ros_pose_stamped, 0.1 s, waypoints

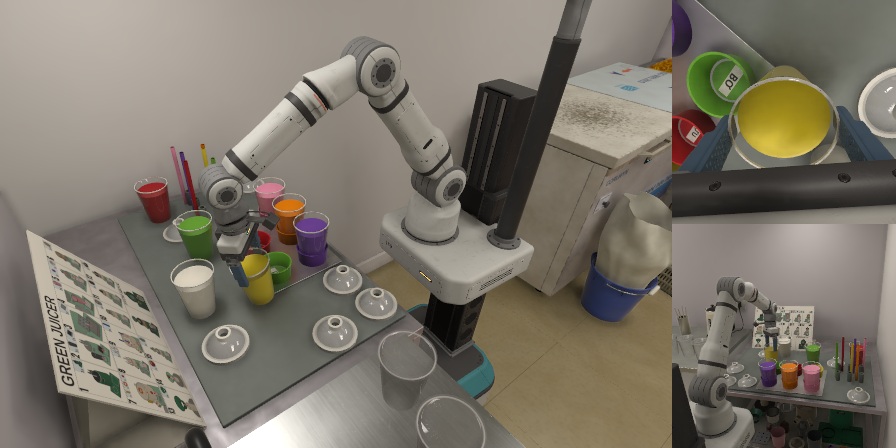R 591 -32 126, -16 -2 -99, 66 74 -12, 89. Base. Camera 803 656 757, -43 -68 -59, -84 54 1
pose: {position: {x: 0.5906, y: -0.0322, z: 0.1261}, orientation: {x: -0.358, y: -0.930, z: 0.037, w: 0.071}}
gripper: {position: 0.0892}
base: {forward: 0.0000, left: 0.0000, turn_left: 0.000}

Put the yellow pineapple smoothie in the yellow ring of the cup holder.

pose: {position: {x: 0.5989, y: -0.0417, z: 0.1586}, orientation: {x: -0.357, y: -0.931, z: 0.031, w: 0.073}}
gripper: {position: 0.0865}
base: {forward: -0.0008, left: 0.0000, turn_left: 0.000}
